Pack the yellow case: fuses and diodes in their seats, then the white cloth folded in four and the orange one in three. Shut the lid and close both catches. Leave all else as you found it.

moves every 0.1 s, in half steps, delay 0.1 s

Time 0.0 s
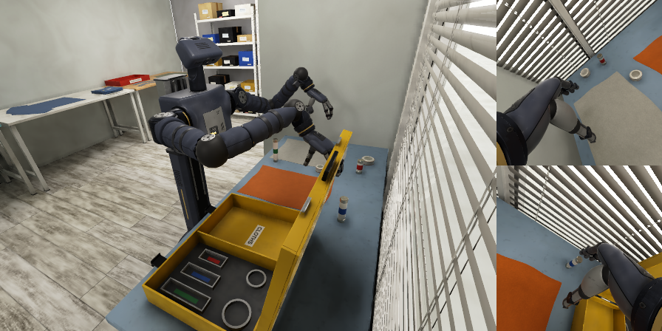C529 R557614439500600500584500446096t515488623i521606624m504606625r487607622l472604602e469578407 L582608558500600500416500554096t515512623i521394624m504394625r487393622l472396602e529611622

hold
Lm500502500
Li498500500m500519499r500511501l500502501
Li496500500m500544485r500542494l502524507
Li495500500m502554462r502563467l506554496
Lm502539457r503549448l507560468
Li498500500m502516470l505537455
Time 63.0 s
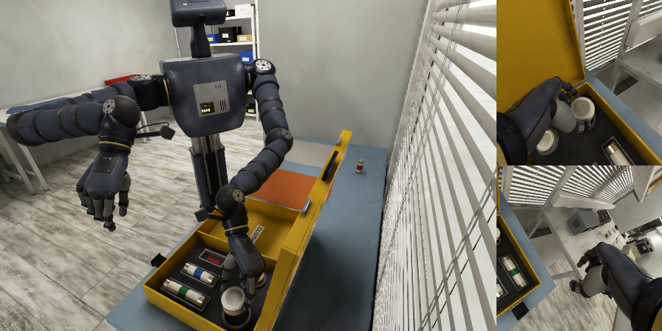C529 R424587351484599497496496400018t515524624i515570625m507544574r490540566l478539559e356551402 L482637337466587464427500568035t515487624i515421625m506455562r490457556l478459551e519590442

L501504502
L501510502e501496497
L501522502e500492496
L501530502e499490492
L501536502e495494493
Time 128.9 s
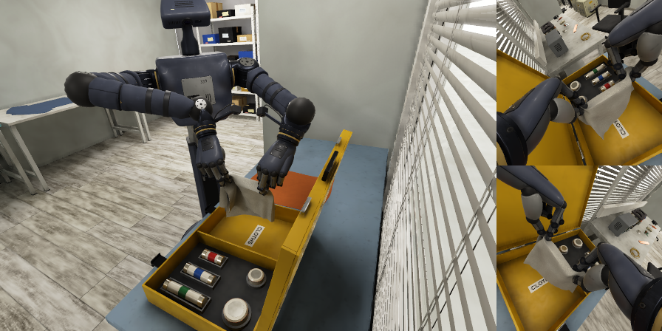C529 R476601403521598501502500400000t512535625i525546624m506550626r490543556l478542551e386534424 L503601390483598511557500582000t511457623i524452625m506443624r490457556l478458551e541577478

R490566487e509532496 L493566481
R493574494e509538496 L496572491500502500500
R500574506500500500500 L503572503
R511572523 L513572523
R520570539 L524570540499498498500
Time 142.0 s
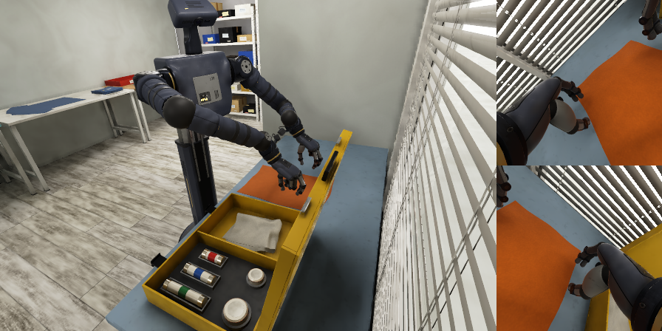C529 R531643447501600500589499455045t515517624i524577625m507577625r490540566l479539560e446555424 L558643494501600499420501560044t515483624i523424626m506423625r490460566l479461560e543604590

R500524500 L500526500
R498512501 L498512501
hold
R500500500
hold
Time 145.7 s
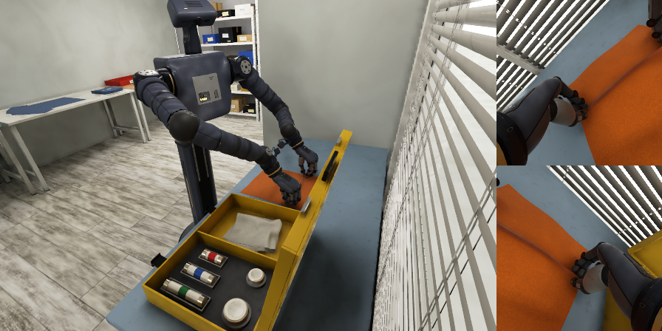C529 R531656447501600499590499456008t514530625i524555625m507551626r490540566l479539560e447566427 L558656494501600499419502559002t515468625i524452625m506448626r490460566l479461560e539607591

R499510498i500495499 Lt502475492i497508497m499508495r500500497l500499498
Ri500495499 Lt504464484i495514493m498512491l500500497
R499510498t501516496i498495498m499494497r500500499l500500499 Lt505464482i494517492m498514491r500500497l501500497
R499512498t503528490i497491495m498489493r500500497l500500497 Lm498514491r500500497l501500497
Rt504536484i495487493m497485491l501500497 Lr500500497
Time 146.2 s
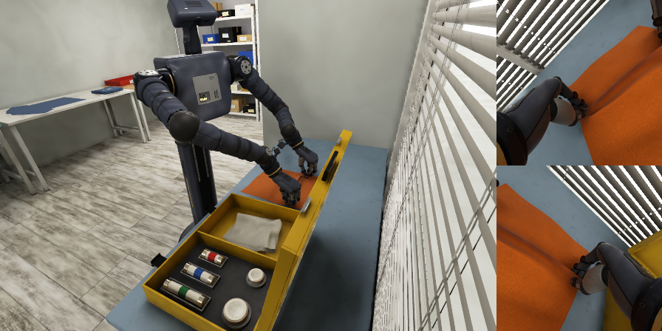C529 R531657447501600499590499456001t515531624i524547625m507546625r490540566l479539560e447566427 L558657494501600499419502559000t515463624i524453625m506452624r490460563l479461557e539607591

R499510498r500500497 Lt505465483i494516492r500500497l500500498
Rm498485491r500500497l501501498 Lm499514492r500500497l500500498
Rt503534484r500500497l500500498 Ll500500498
Rr500500497l500500498 Lm499515491r500499498l500499498
Ri493487494m498485490r500500497l500500498 Li494518491
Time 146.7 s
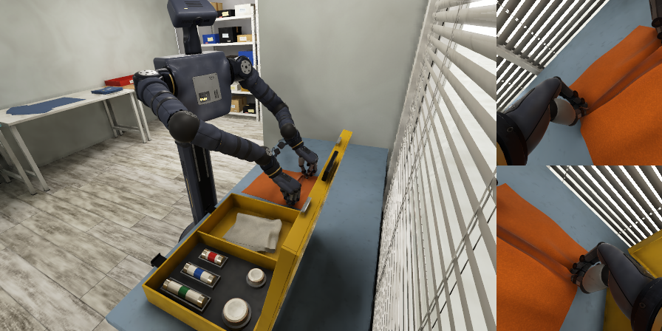C529 R531657447501600499590499456000t517535624i525547624m506545624r490540561l479540555e447566427 L558657494501600499419502559000t515462624i524451625m505452624r491460559l479461553e539607591

R499506498t503532485m498486491l500501498 L503506501t504467484i494517492m499514492r499499499l500499499
R499498498t502531486i494488494r500501498l500501498 L503498501t504468485m499513492r499499499l500499499
R499480498m498487492r500501498l500501498 L503480501t504469485i495516492
R499456498500502500500t502531487i495487494 L503456501500502500500t504469486r500499499l500499499
R498430501500504500500t503530487m498488492r499501499l500501499 L503432501500504500500t504470486m498513493r500499499
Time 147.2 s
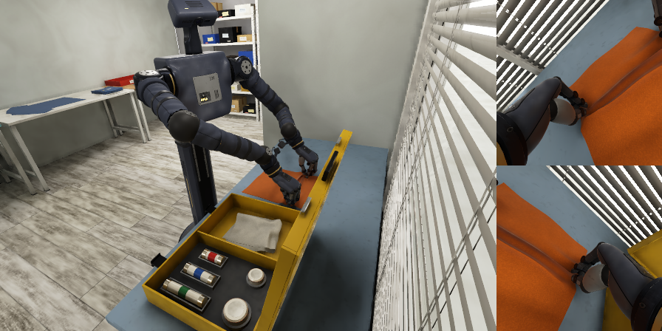C529 R531655447501600500590499455000t516536624i522548625m506545624r490541558l478541552e447565426 L558655494501600499419501559000t515462624i524451625m506452624r490459557l478459551e539607591

R494414507500506500500t503529487 L504414499500506500500r500498499
R493402509500510500500r500501499 L510400498500510500500
R494394511500512500500m498488492r500502499 L514394497500514500500t504471487m498512493
R492390512500514500500t502529487 L514390497500514500500i496516493
R491390514501516502500 L514388497500516500500e541456484
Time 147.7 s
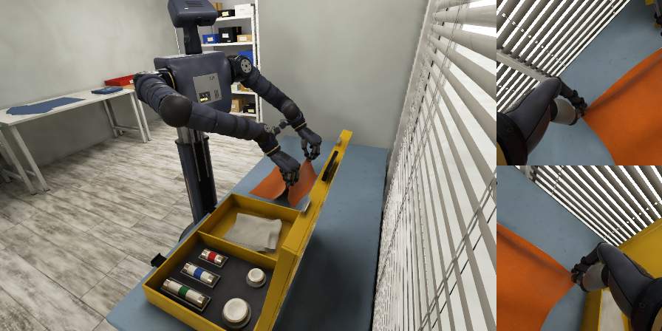C529 R530632448502600499586498449000t516536624i523548625m506545625r490542556l478542551e445550423 L560632494501600499424502565000t514461624i523450625m507452625r490457556l478458551e547600590

R491390514501516502500 L514388497500516500500e541452479
R491388514501516502500 L513390495501516502500
R489392515500518500500 L514394492501518502500
R484400519500522500500 L513400490500522500500
R477408524501528502500 L512406487500528500500
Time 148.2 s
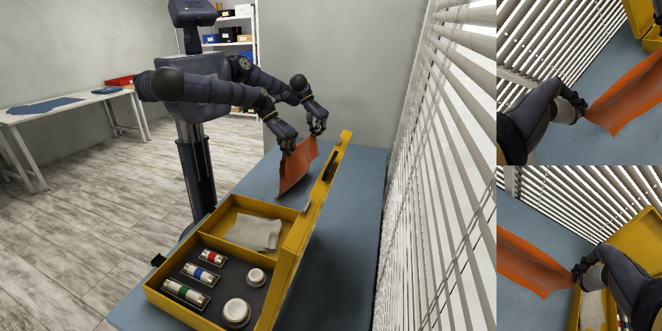C529 R527603452502600499577498437000t516536624i523548625m506545625r490543556l478542551e443533423 L564603493501600499434501575000t514462624i524452625m505452625r490457556l478458551e557588585

R472414528501532502500e510440524 L510414481500534500500
R471424531501534502500 L509424479503534501500
R472434528501532502500 L509434479501532502500
R478450521501526502500 L506450483500526500500
R486468514501518502500 L504466488500516500500
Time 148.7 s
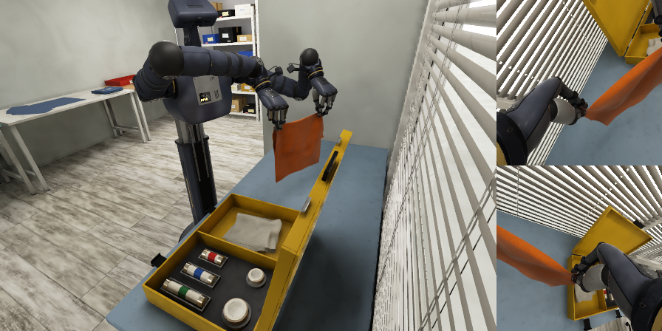C529 R520581459501600500557499418000t516536624i523548625m506545625r490543556l478542551e444519428 L566581488500600500458500591000t514462624i524452625m505452625r490457556l478458551e563579575

R492482507501510502500 L502482493500508500500
hold
hold
hold
hold
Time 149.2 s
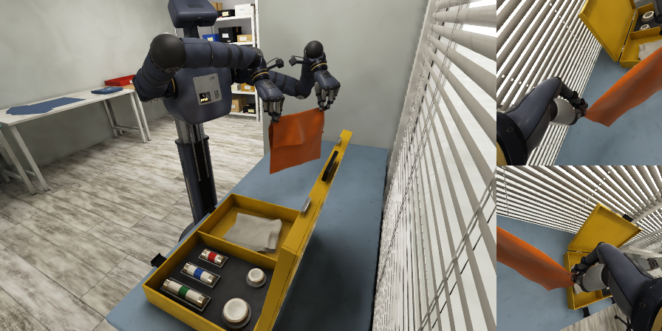C529 R518576461500600500549500413000t516536624i523548625m506545625r490543556l478542551e445516430 L567576486500600500466500594000t514462624i524452625m505451625r490457556l478458551e564577572

hold
B500500498
B500500490
B501500477
L499500496500502500500 B502500461
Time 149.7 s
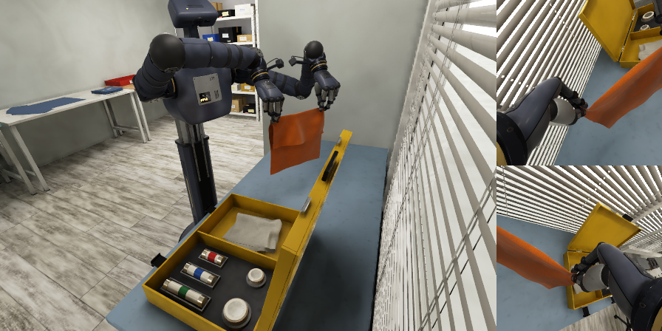C529 R518576460500600500548500413000t516536624i523548625m506545625r490543556l478542551e444516430 L567576485500600500466501594000t514462624i524452625m505451625r490457556l478458551e564577571

B503500448
R496500495 B503500438
L497498497 B503500431
B504500426
R496500501 B504500425
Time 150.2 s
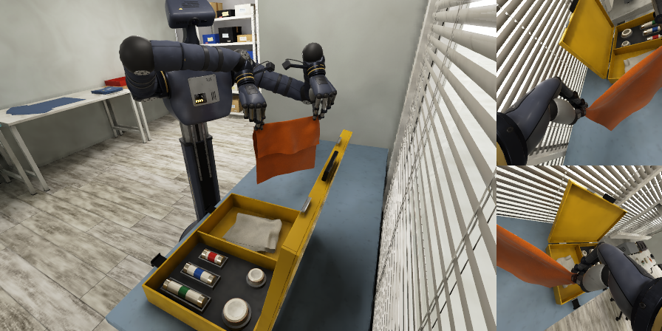C529 R500576444500600500531500405000t516536624i523548625m506545625r490543556l478542551e423516429 L553576459500600500486500599000t514462624i524452625m505451625r490457556l478458551e568577544

B504500427
B503500433
B503500442
R501498502 B502500453
R503498503 B502500466
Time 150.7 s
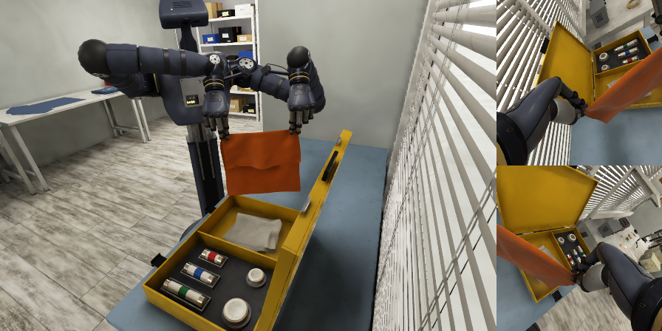C529 R473576429500600500506500400000t516536624i523548625m506545625r490543556l478542551e395516434 L528576430500600500512500599000t514462624i524452625m505451625r490457556l478458551e564577508

L503500503 B501500481
hold
R503500503 L505500502
hold
L501500502
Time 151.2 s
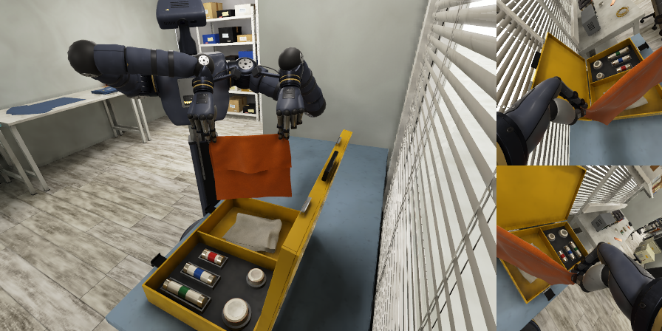C529 R466576426500600500499500400000t516536624i523548625m506545625r490543556l478542551e388516437 L521576424500600500518500598000t514462624i524452625m505451625r490457556l478458551e562577499

hold
hold
hold
hold
hold
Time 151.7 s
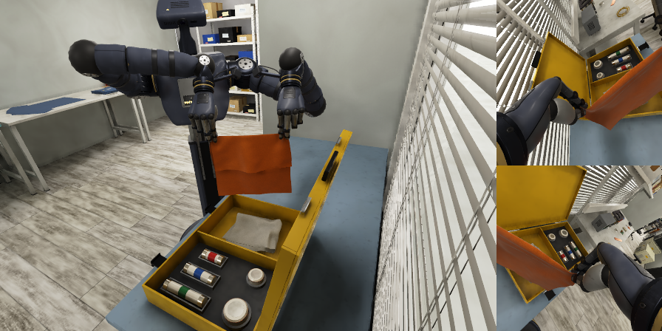C529 R467576426500600500499500400000t516536624i523548625m506545625r490543556l478542551e388516436 L521576424500600499518501598000t514462624i524452625m505451625r490457556l478458551e562577500

hold
hold
hold
hold
hold
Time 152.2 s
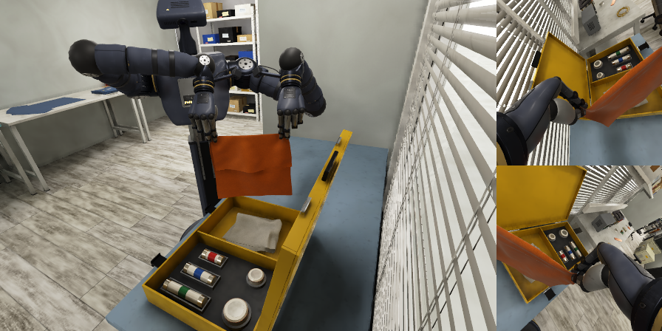C529 R467576426500600500499500400000t516536624i523548625m506545625r490543556l478542551e388516436 L521576424500600499518501598000t514462624i524452625m505451625r490457556l478458551e562577500

hold
hold
hold
hold
hold
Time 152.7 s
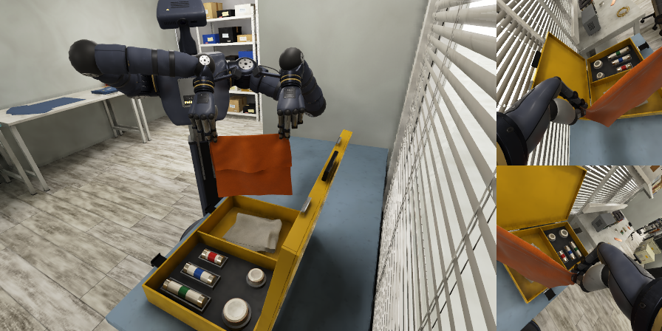C529 R467576426500600500499500400000t516536624i523548625m506545625r490543556l478542551e388516436 L521576424500600499518501598000t514462624i524452625m505451625r490457556l478458551e562577500

hold
hold
hold
hold
hold
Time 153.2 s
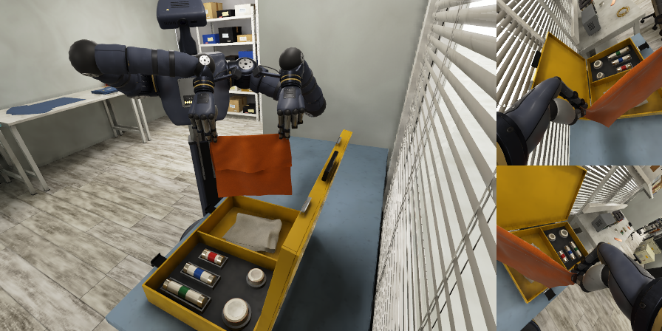C529 R467576427500600500499500400000t516536624i523548625m506545625r490543556l478542551e388516436 L521576424500600499518501598000t514462624i524452625m505451625r490457556l478458551e562577500

hold
R504500500500504500500 L501500491500504500500
R510500503498508501500 L502500478500510500500
R519502503498514501500 L503502454498518501500
R527504502498518501500 L507504435496524501500
